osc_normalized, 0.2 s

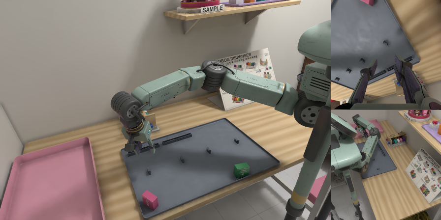R 467 546 132, 23 -22 -95, 68 73 0, 45. Base. Camera -145 722 668, 79 -35 -51, -44 -89 -7

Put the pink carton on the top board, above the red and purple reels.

[-0.107, 0.033, -0.026, -0.033, -0.045, 0.223, 0.26, 0.000, 0.000, 0.000]
